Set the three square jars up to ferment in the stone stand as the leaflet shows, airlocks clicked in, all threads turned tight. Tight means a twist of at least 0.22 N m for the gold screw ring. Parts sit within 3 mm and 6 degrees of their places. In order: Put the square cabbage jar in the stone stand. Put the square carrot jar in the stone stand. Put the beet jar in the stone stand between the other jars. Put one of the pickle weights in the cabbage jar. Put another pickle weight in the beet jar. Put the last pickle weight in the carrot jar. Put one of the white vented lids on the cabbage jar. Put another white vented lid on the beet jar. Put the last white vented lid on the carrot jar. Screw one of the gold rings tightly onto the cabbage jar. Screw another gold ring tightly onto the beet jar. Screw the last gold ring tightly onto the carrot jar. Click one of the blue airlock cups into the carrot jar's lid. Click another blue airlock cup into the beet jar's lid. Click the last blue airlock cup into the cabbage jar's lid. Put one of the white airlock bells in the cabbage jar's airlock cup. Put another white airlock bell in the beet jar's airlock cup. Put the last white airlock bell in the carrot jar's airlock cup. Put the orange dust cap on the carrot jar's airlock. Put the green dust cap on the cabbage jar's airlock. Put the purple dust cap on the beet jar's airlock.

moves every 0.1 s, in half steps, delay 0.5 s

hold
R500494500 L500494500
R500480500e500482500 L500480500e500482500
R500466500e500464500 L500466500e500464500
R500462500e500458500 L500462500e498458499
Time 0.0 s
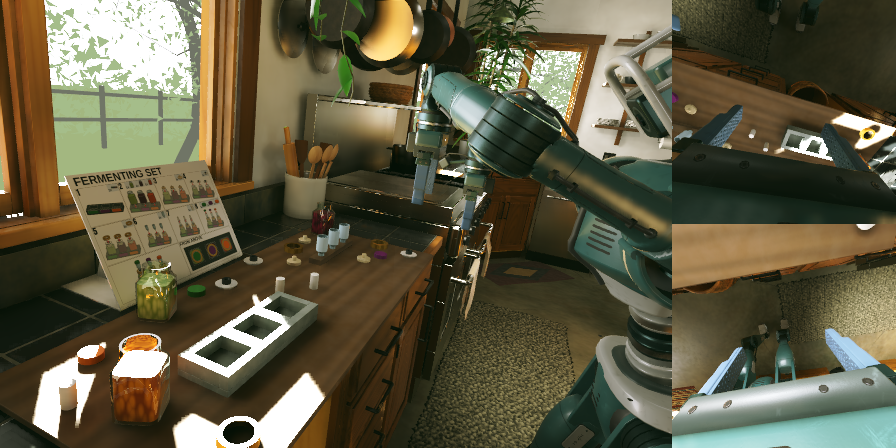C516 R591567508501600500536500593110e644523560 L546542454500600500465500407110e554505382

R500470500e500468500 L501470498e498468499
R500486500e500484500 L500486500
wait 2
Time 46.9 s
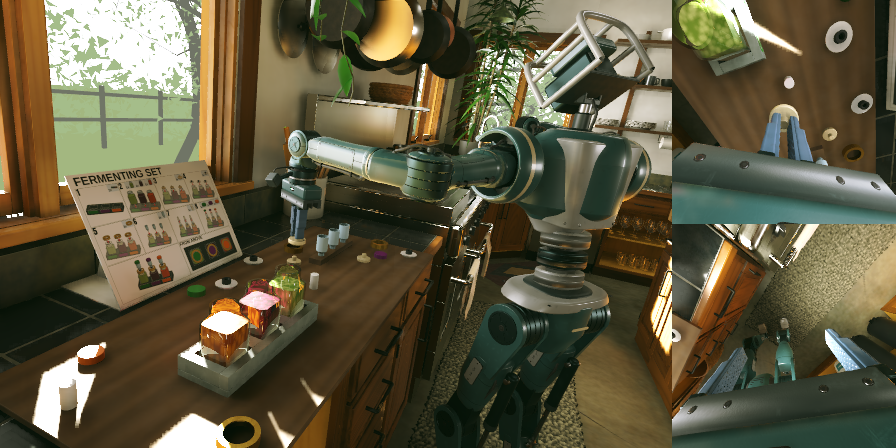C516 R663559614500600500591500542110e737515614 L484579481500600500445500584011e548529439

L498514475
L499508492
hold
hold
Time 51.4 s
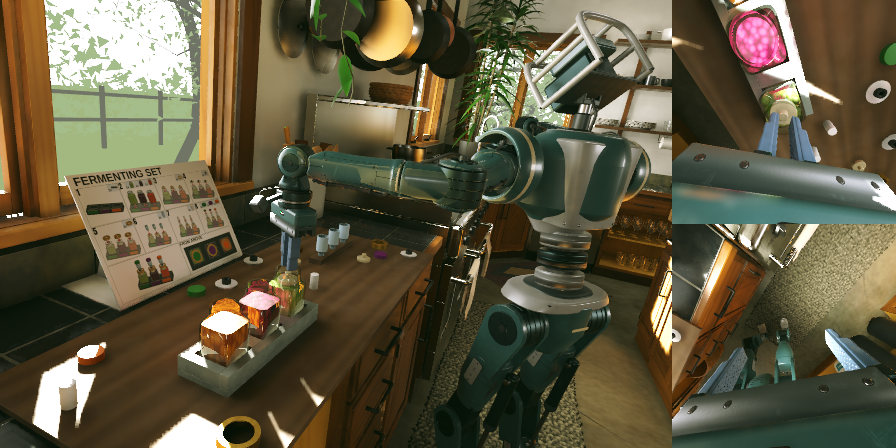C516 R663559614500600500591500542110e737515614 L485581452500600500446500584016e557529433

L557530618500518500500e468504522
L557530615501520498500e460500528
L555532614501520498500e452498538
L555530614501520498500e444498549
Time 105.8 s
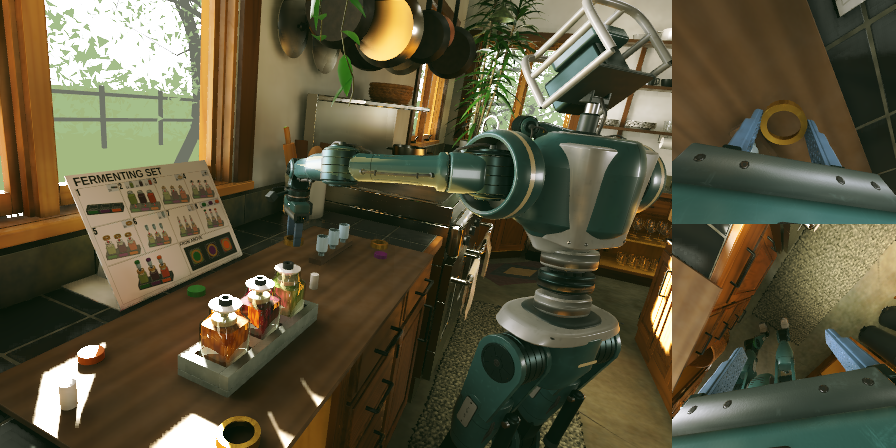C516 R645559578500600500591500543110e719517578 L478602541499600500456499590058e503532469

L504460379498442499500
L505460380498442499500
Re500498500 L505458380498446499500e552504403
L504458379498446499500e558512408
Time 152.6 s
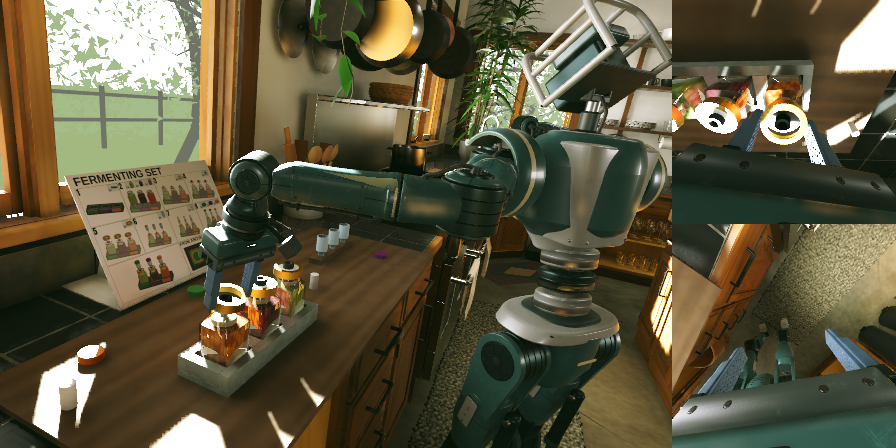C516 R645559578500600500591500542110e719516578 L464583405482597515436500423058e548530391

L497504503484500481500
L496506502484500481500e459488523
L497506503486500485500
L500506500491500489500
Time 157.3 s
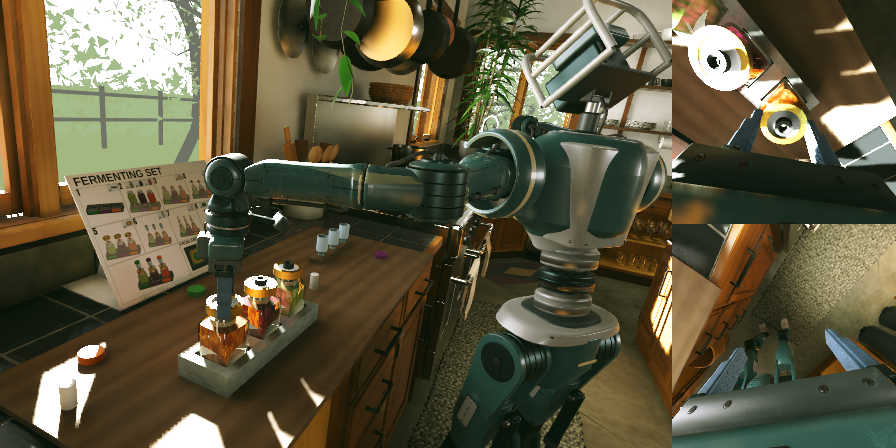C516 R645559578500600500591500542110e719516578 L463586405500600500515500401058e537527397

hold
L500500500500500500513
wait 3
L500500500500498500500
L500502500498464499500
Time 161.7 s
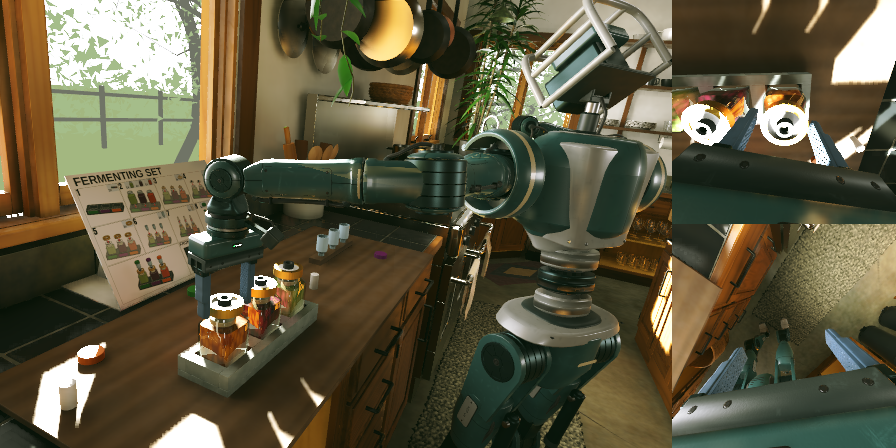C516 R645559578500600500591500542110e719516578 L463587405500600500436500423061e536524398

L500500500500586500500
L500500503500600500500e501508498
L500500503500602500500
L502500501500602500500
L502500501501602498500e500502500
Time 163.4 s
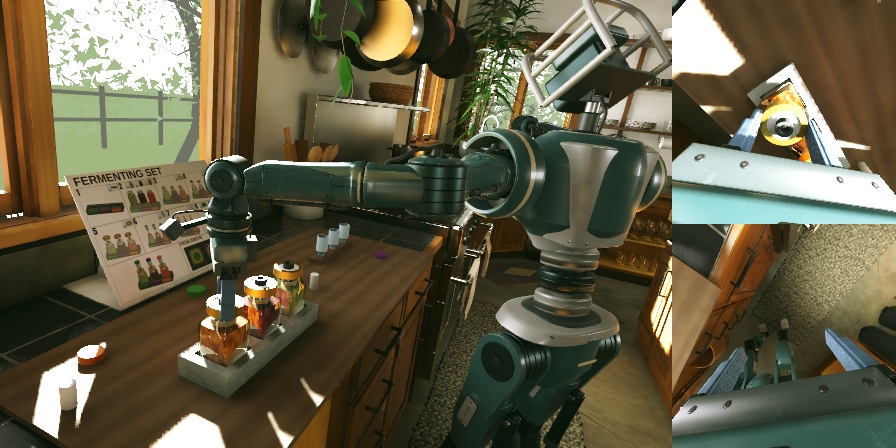C516 R645559577500600500591500543110e719516578 L463587406500600500487500599059e536525398

L500498500500602500500
L500498500500598500500e501504498
L500498500500574500500
L500498500500546500500
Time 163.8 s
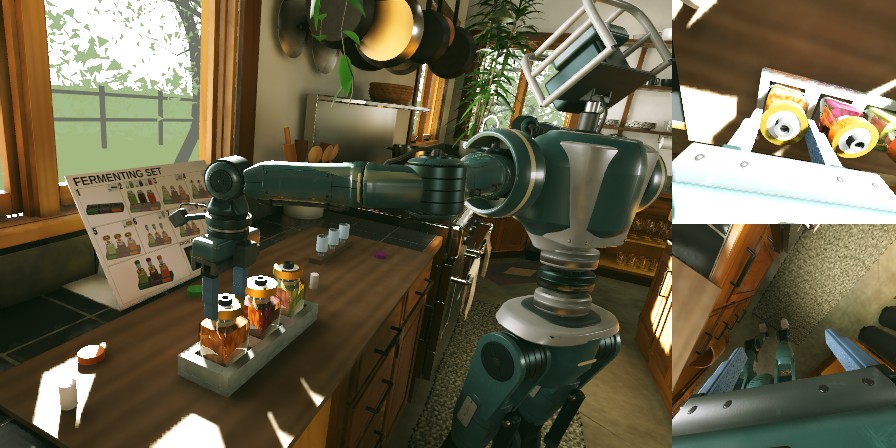C516 R645559578500600500591500542110e719516578 L463587406500600500559500581058e536526397

L500498500500528500500
L500498500500522500500
L500498500500518500500
L500498500500514500500
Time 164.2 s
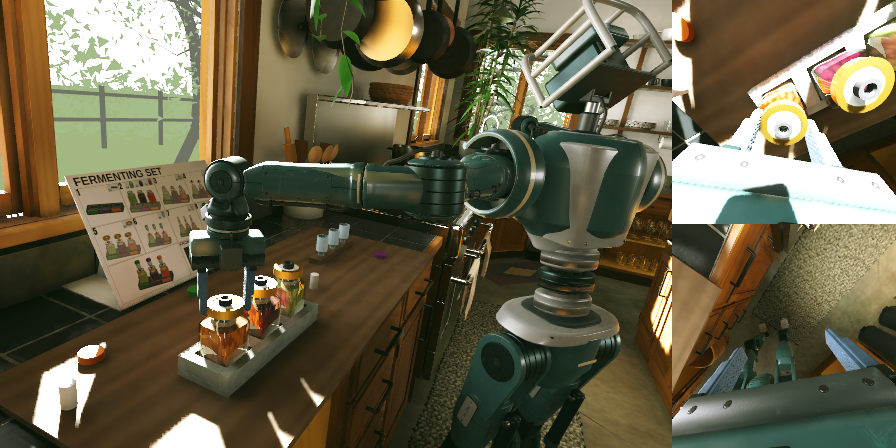C516 R645559578500600500591500542110e719516578 L463587406500600500598500522059e537527397

L500498500500514500500
L500498500500514500500
L500498500500514500500
L500498500500514500500
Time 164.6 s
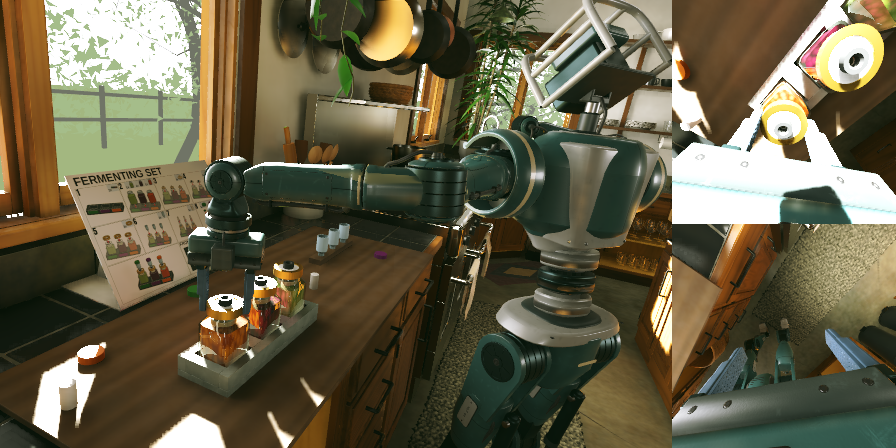C516 R645559578500600500591500542110e719516578 L463587406500600500600500500059e537527397

L500498500500512500500
L500500500500498500500
hold
hold
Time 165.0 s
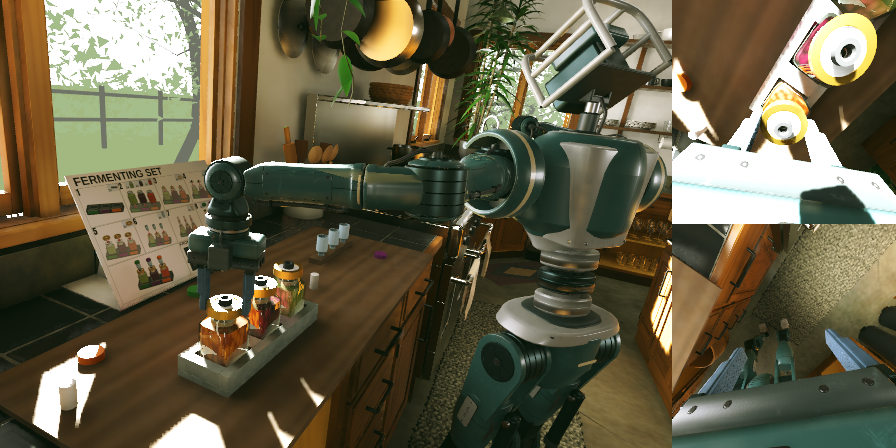C516 R645559578500600500591500542110e719516578 L463587406500600500600500491059e537527397

hold
hold
L500500500500500500513
hold
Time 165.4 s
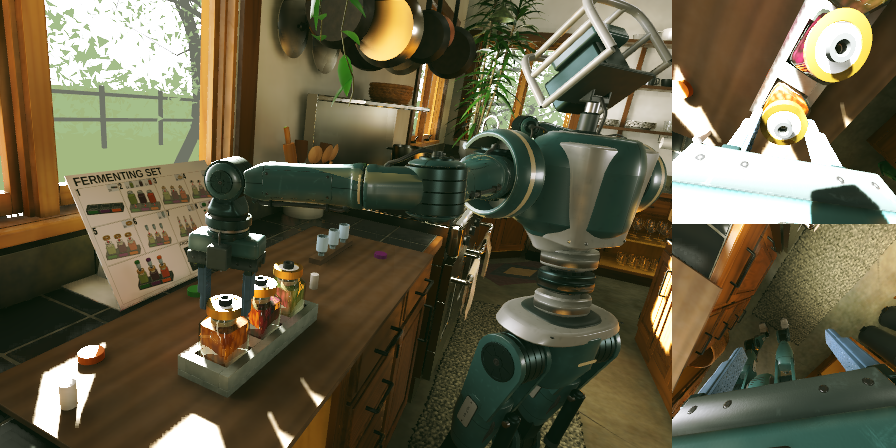C516 R645559578500600500591500542110e719516578 L463587406500600500599500488059e536526397

hold
hold
L500492500
L500464500
L505440510
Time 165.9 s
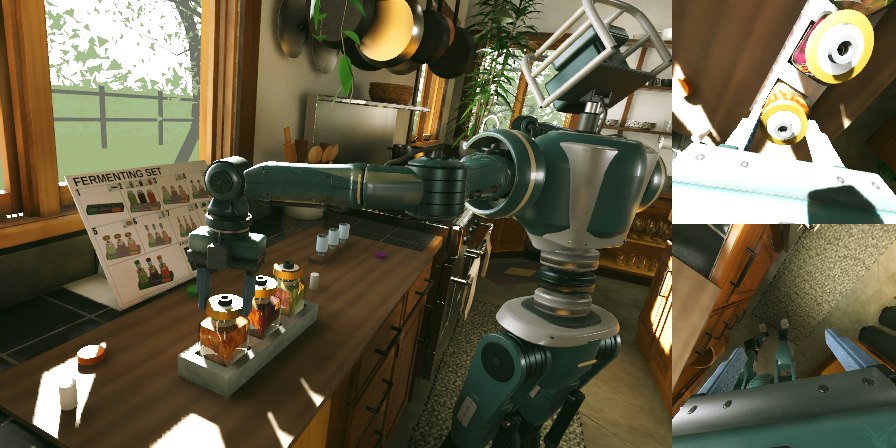C516 R645559578500600500591500542110e719516578 L463587406500600500599500488071e537527397

L513436546501498498500
L522448582501496498500e500492500
L527472603500494500500
L530496613500494500484
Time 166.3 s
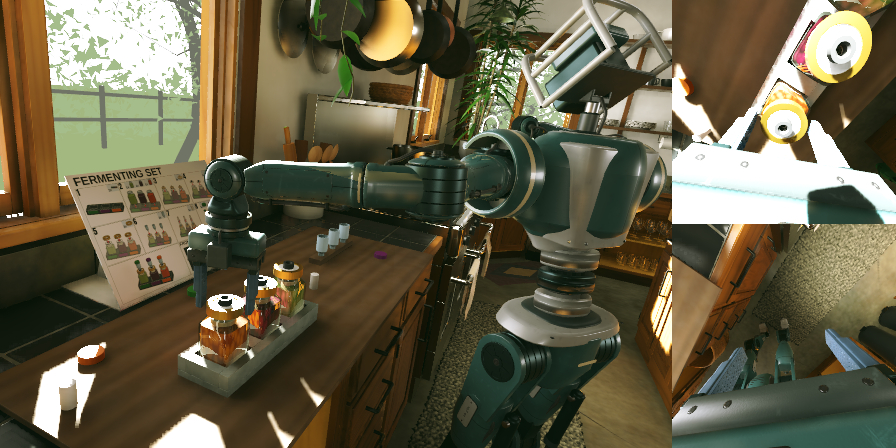C516 R645559578500600500591500542110e719516578 L463584406500600500599500488072e537525397

L531510617500494500500
L533512618501494498500e473506519
L533514618501492498500e469506524
L531514617501492498500e464504530
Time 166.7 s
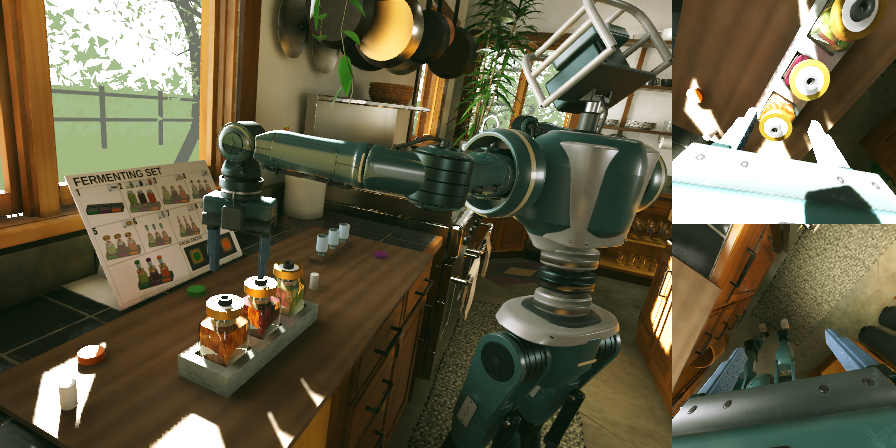C516 R645559578500600500591500542110e719516578 L467573421500600500600500491072e537523397

L531514617500492500500e456504539
L533512618500492500500e451506548
L533512618501492498500e449508553
L533514615501494498500e449510559
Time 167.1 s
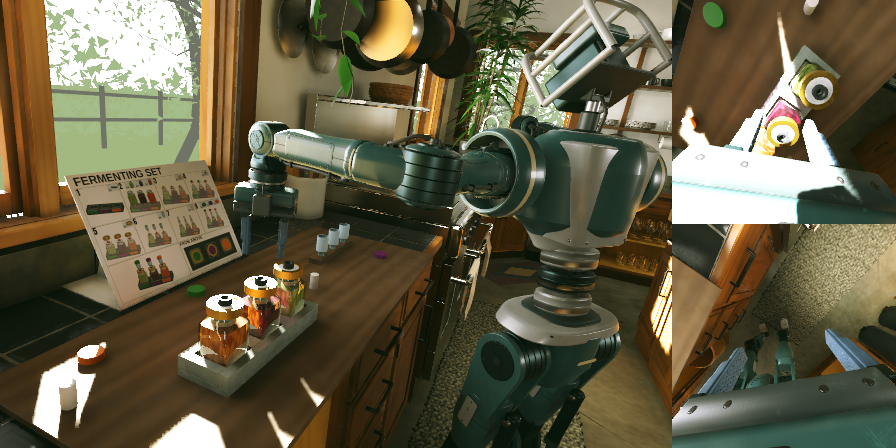C516 R645559578500600500591500542110e719516578 L473576446500600500600500496056e532523401

L531514617502494501500e450508568
L531514617502492501500
L531512617500492500500
L531512617500492500500
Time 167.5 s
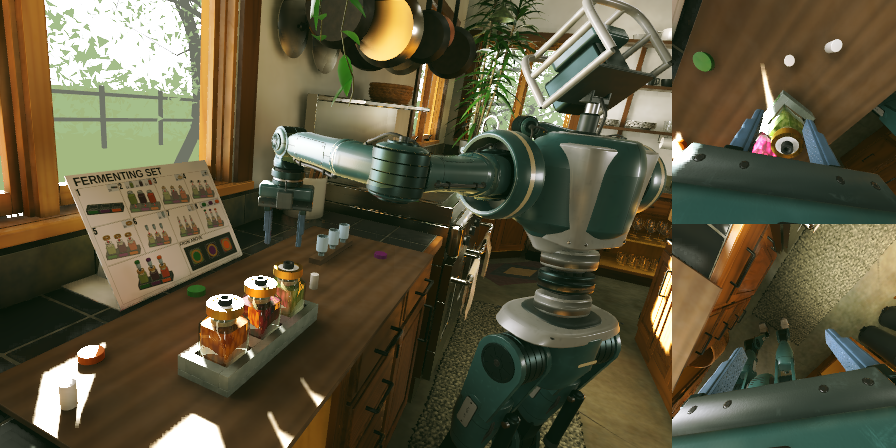C516 R645559578500600500591500543110e719516578 L480579472500600499600500502056e522524411

L533514615500492500500
L531514617503494500500
L531514617502494501500e476512604
L531516614500494500500e485510606
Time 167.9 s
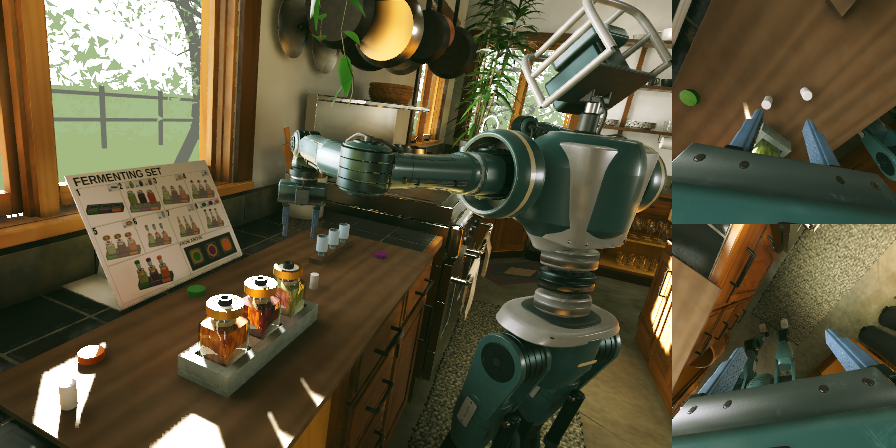C516 R645559578500600500591500542110e719516578 L487581497500600499600500507056e511527427

L531520608500494500500
L527526594
L518532565502498501500
L511534539
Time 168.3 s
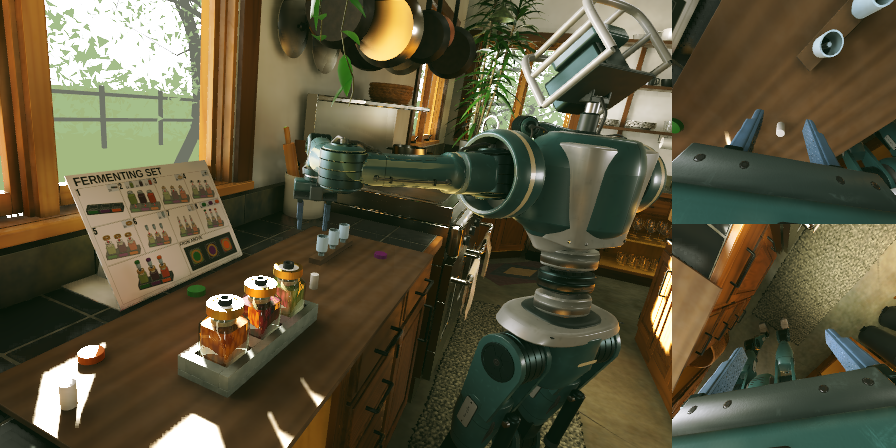C516 R645559578500600500591500542110e719516578 L493585523500600499599500513056e504530449

L504520517
hold
L500500500
hold
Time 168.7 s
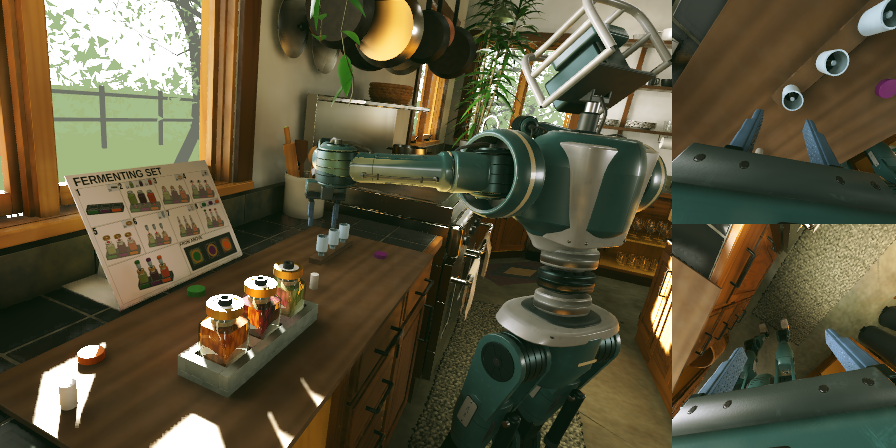C516 R645559578500600500591500542110e719516578 L499590543500600499599500516056e503533469

hold
hold
hold
L500518500
L501536498
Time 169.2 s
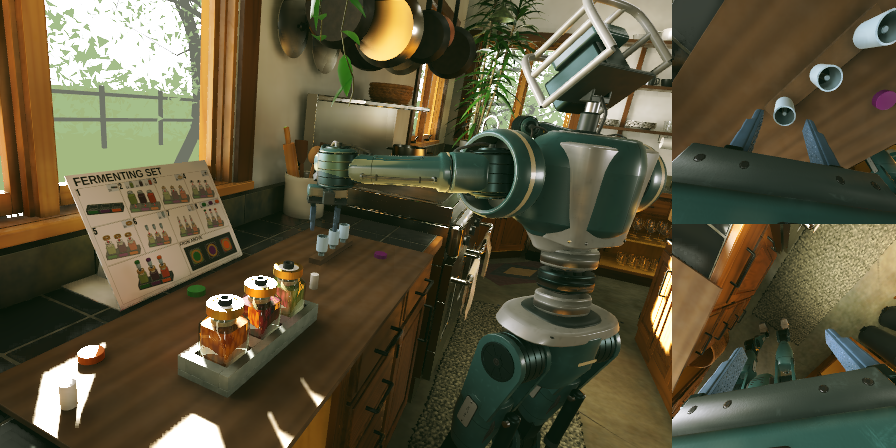C516 R645559578500600500591500542110e719516578 L499593545500600500599500516056e504534471

L501542498
L500538500
L500530500
L500522500500500500468
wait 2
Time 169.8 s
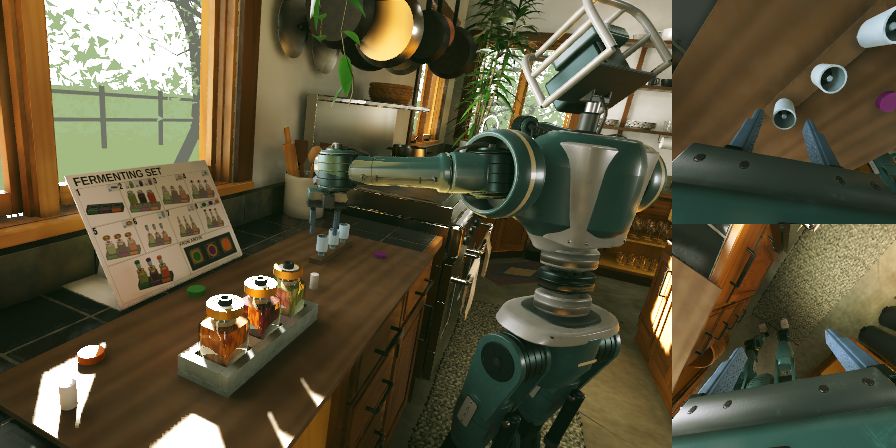C516 R645559578500600500591500542110e719516578 L499598545500600500599500516056e504536471

L500500500
hold
hold
L498494499
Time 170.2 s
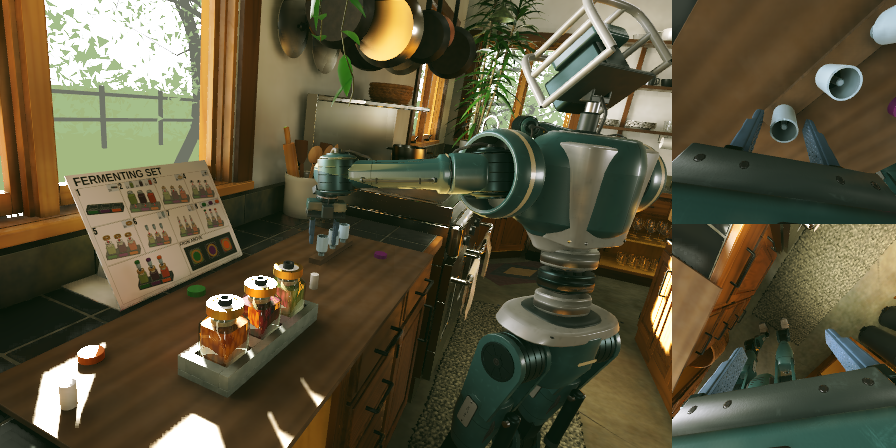C516 R645559578500600500591500542110e719516578 L499604545500600500599500516047e504538472

L497468497
L491440489
L473430458
L454434428
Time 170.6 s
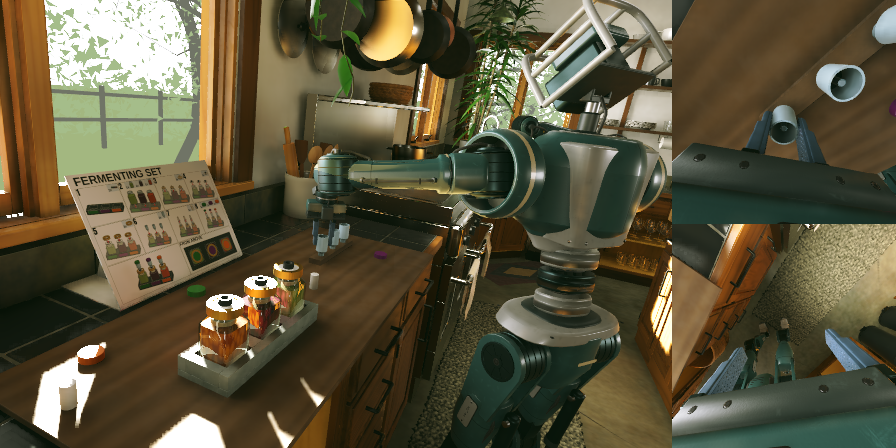C516 R645559578500600500591500542110e719516578 L499604545500600500599500516033e504538472

L443450406
L443464398
L445474395
L447476393
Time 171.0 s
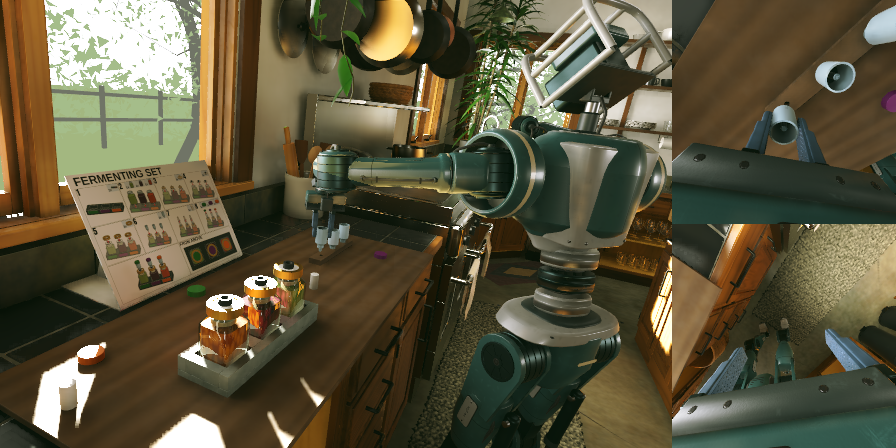C516 R645559578500600500591500542110e719516578 L497593541500600500599500516033e503534467

L449478390
L451478389
L455478390
L459478388
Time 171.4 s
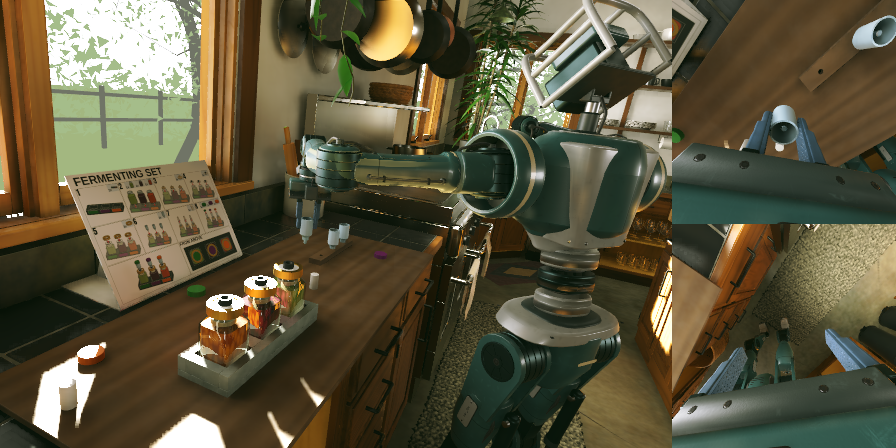C516 R645559578500600500591500543110e719516578 L485584519500600500599500516033e504530447

L463478384e535492429
L466478383e538498435
L469478383
L473478381
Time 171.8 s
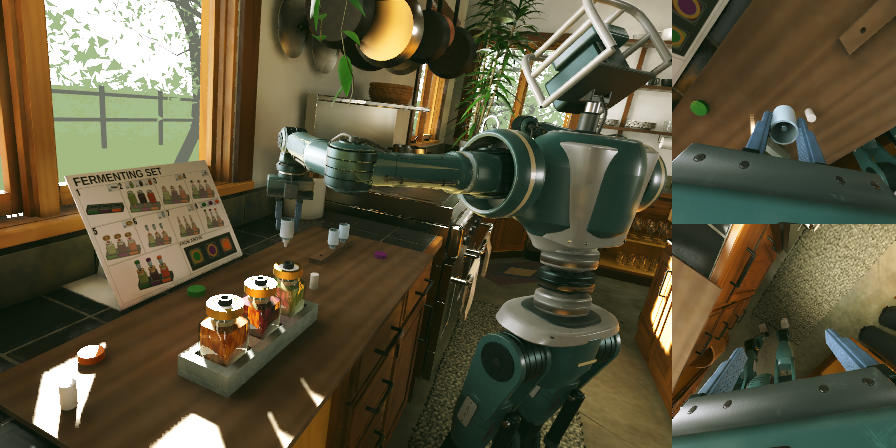C516 R645559578500600500591500542110e719516578 L474579495500600500599500516033e510527430

L477476380
L481476381
L484478381e540496460
L488478379e536502465
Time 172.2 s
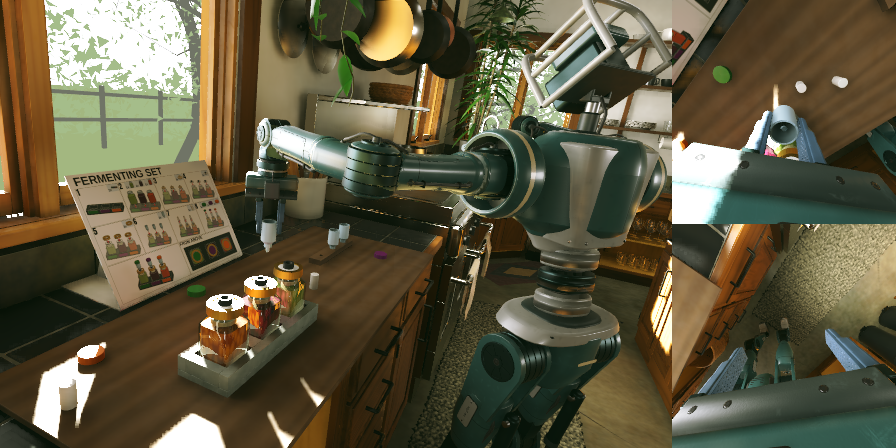C516 R645559578500600500591500542110e719516578 L467574470500600500599500516033e518525416

L491478379
L494480381
L499486385
L501494395e523500483
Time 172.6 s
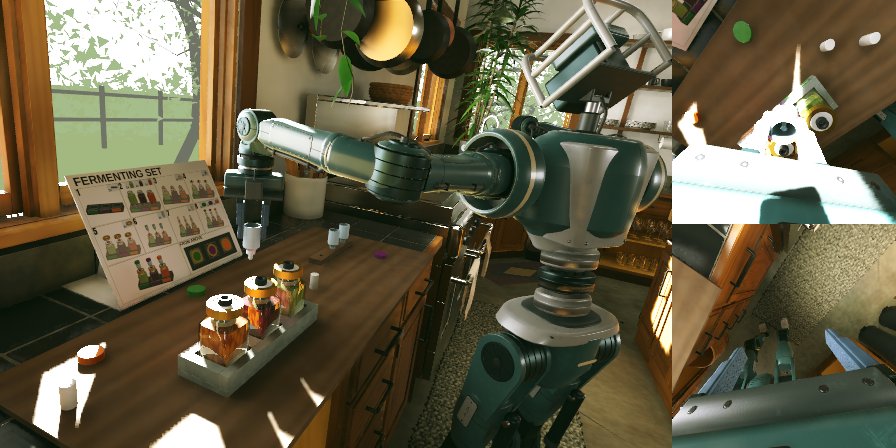C516 R645559578500600500591500542110e719516578 L463569444500600500599500516033e526523406

L501508419
L502520449
L501516477
hold
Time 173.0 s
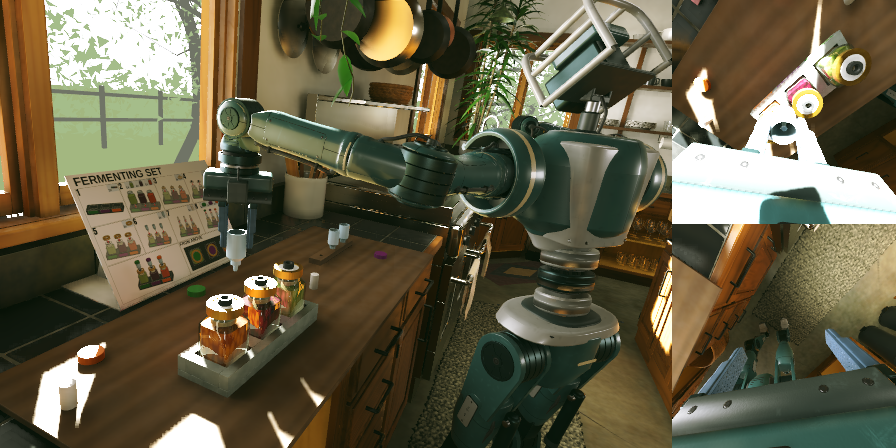C516 R645559578500600500591500542110e719516578 L462565418500600500599500516033e533522400

hold
hold
hold
hold
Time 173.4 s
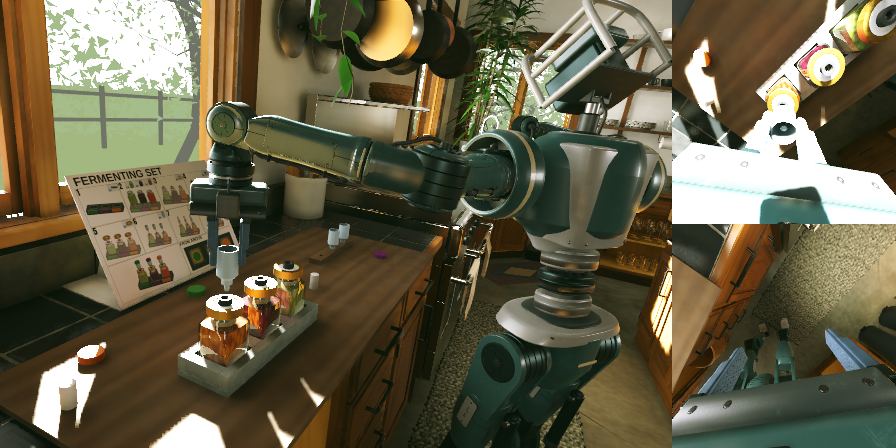C516 R645559578500600500591500542110e719516578 L463568405500600500599500516033e536523398

hold
L499500502
L497502503
L497506503
L499510502
L502510501
L502510501
L500512500
L500512500
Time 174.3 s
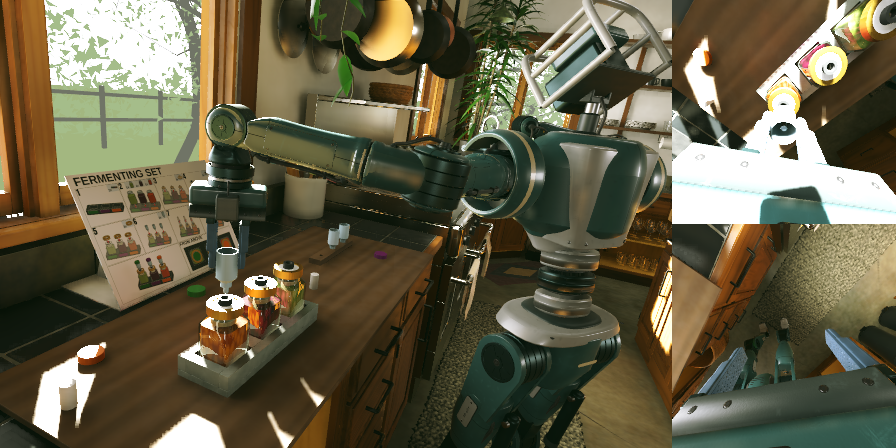C516 R645559578500600500591500542110e719516578 L463568406500600500599500516033e536523398

L500512500
L499512502
L500512503503500500500
L500510503
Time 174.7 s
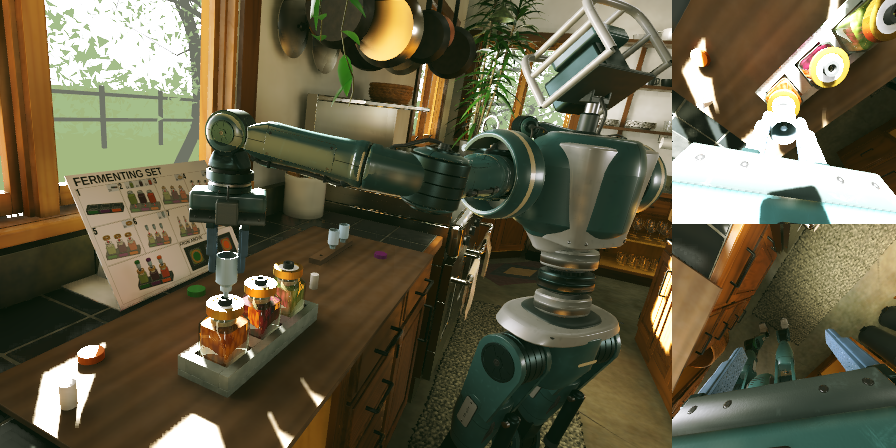C516 R645559578500600500591500542110e719516578 L463571406500600500599500516033e536524398

L499514502
L499520502
L500524503
L500528503
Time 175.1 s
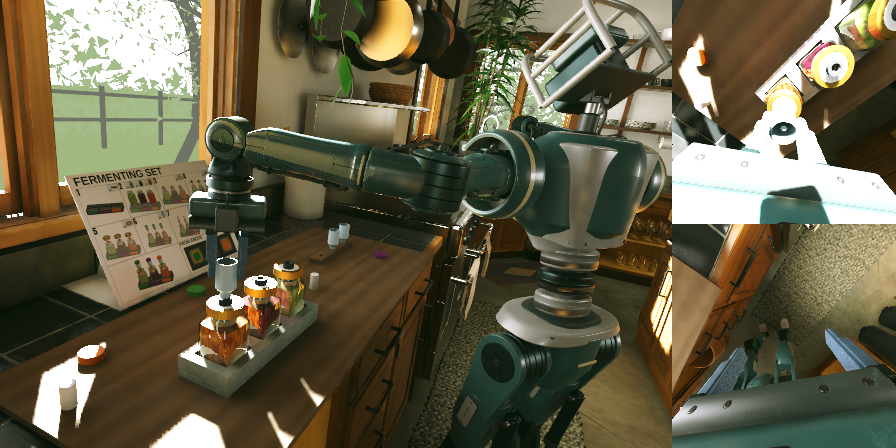C516 R645559578500600500591500543110e719516578 L463573406500600499599500516033e536524398

L496504499500500500500
L497502500500500497500
hold
hold
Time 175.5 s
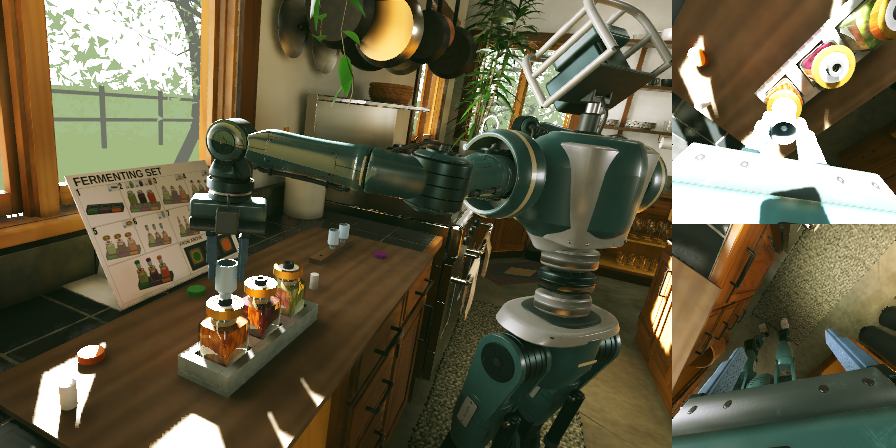C516 R646559578500600500591500542110e719516578 L463573406499600500599501516033e536524397

L500502500
hold
hold
L502500501
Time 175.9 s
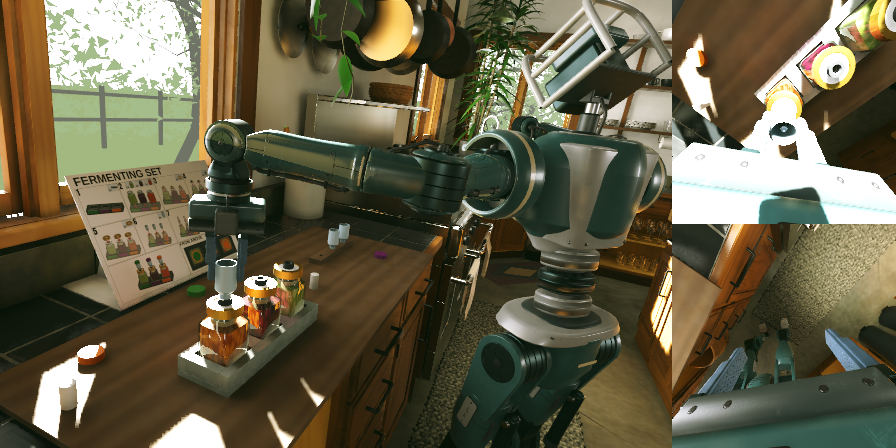C516 R645559577500600500591500543110e719516578 L462573406500600501599500516033e536524398

L500498503
hold
L500498500
hold
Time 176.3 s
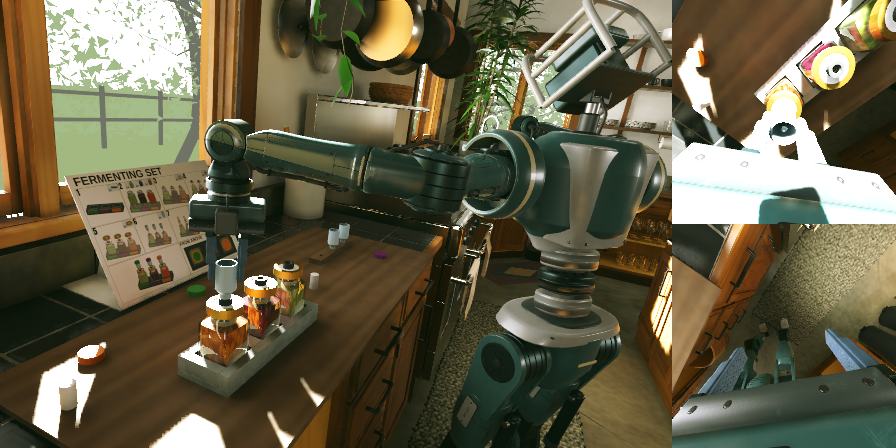C516 R645559578500600500591500542110e719516578 L462573406500600500599500516033e536524398

hold
L500498500500502500513
hold
hold
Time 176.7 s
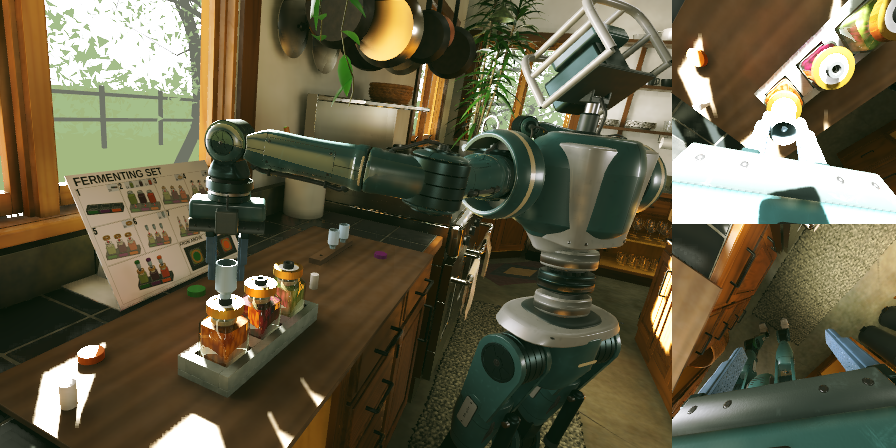C516 R645559578500600500591500542110e719516578 L462573406500600500599500516033e536524398

hold
L500490500
L500460500
L504436514
L517442554
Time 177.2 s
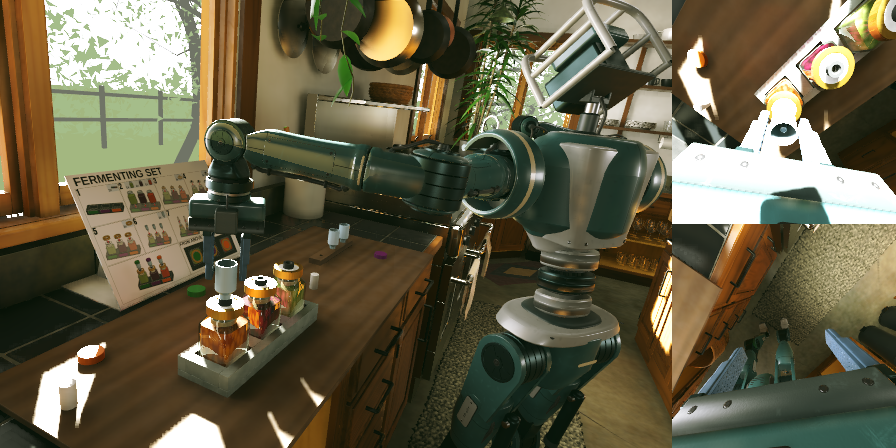C516 R645559578500600500591500542110e719516578 L462573406500600500599500515046e536524398

L528462590e506474500
L535490609
L537512619501498498510
L537522622
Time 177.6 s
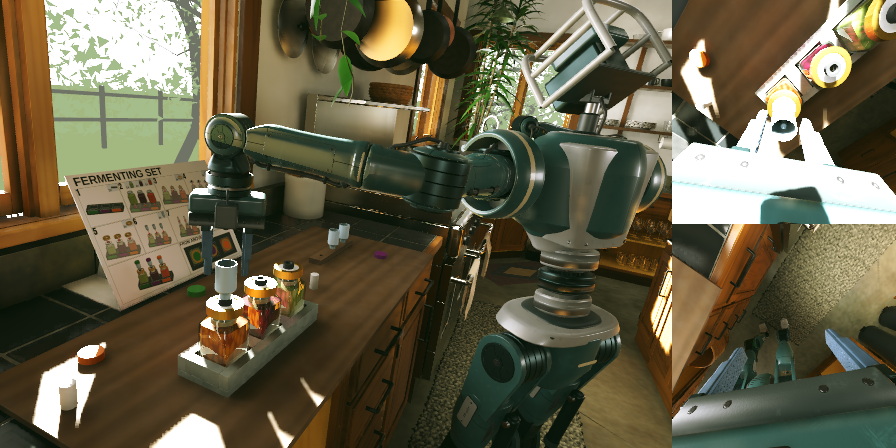C516 R645559578500600500591500542110e719516578 L462567406500600500599500515046e536521398

L536526621501500498500
L537526619e466514524
L537524622
L537522619
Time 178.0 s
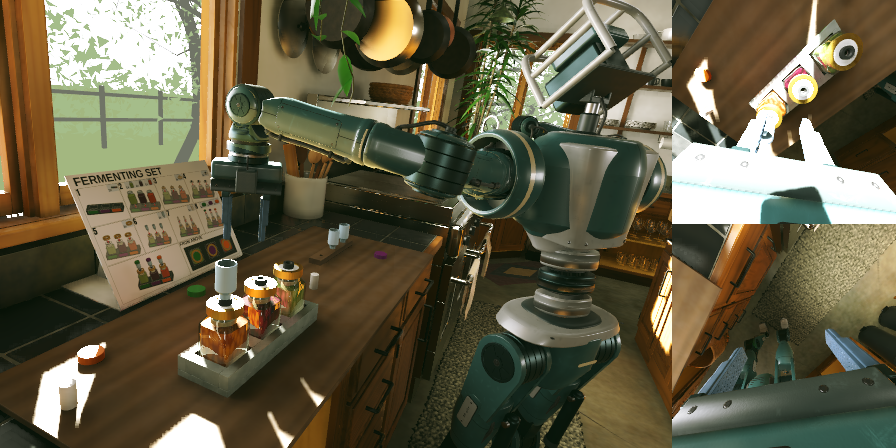C516 R645559578500600500591500542110e719516578 L468561426499600500599501515046e536518398

L537524619
L537524619
L537524619
L536524618
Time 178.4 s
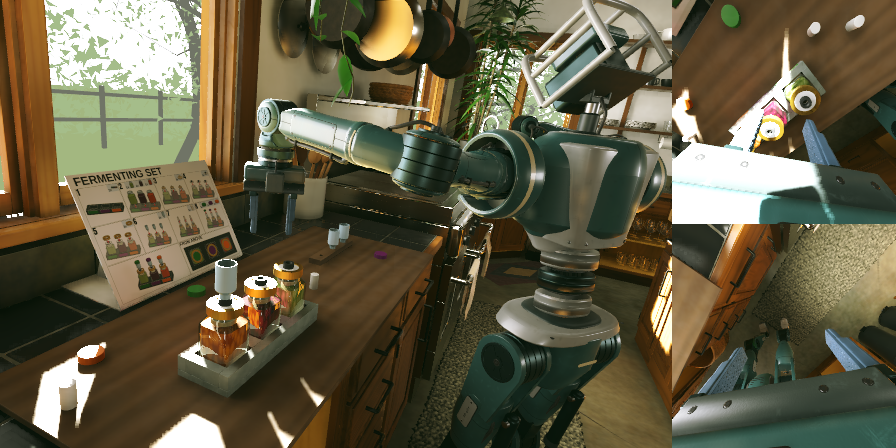C516 R645559578500600500591500542110e719516578 L476566452500600500599500516056e529520403

L537524619
L537522619
L537522619
L536524618
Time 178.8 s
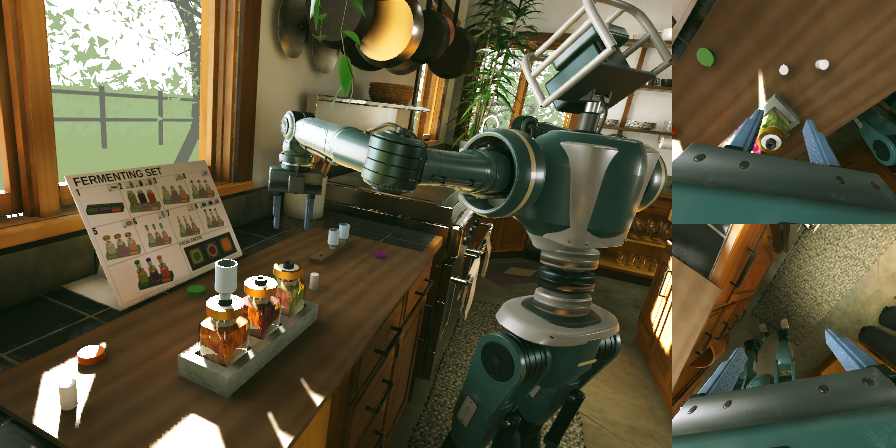C516 R645559578500600500591500542110e719516578 L484571478500600500599500516056e518522415

L536524618500502500500
L537522619
L537522619e490522616
L536524618502500501500
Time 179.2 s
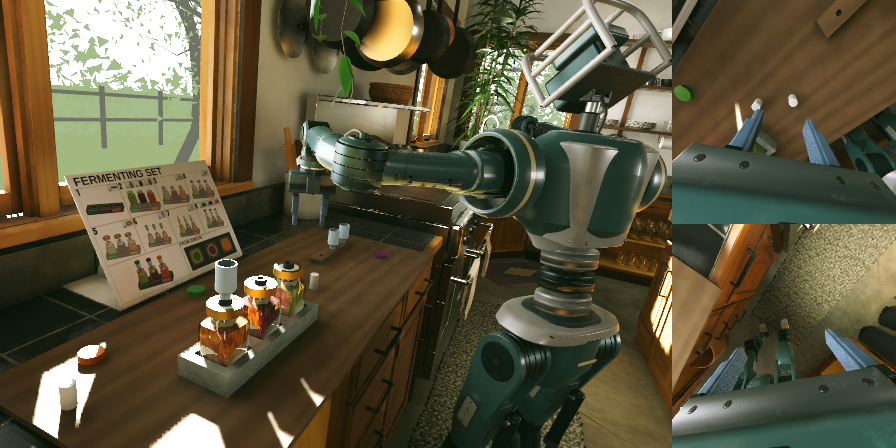C516 R645559578500600500591500542110e719516578 L492577504500600500599500516056e507528435

L535524615
L535526609
L530528597
L522532572
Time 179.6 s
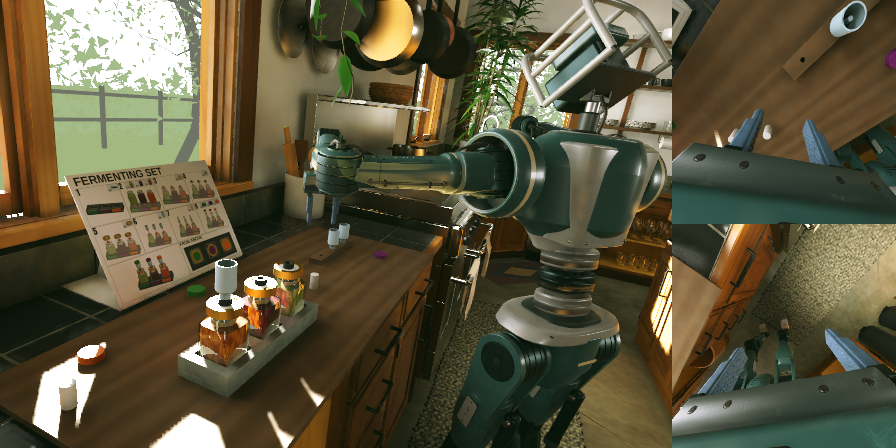C516 R645559578500600500591500542110e719516578 L499582530501600499599499515056e503534460

L512530545
L503518518
hold
hold
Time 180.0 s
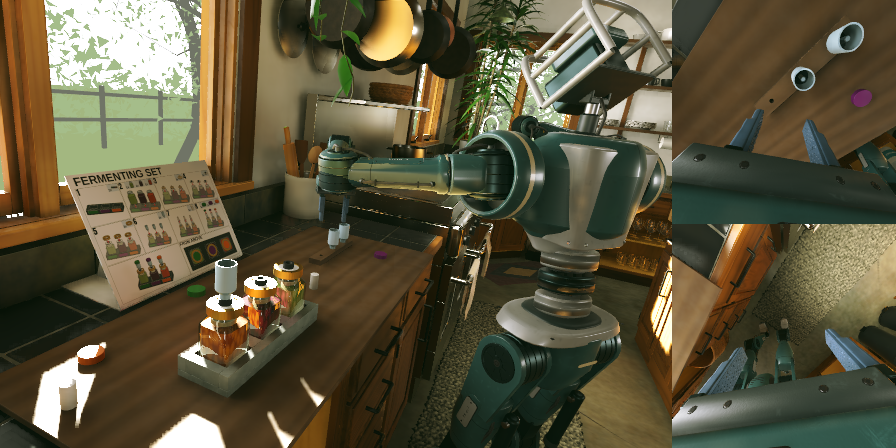C516 R645559578500600500591500543110e719516578 L507587555501600500599499515056e507538483

hold
L500500500
hold
hold
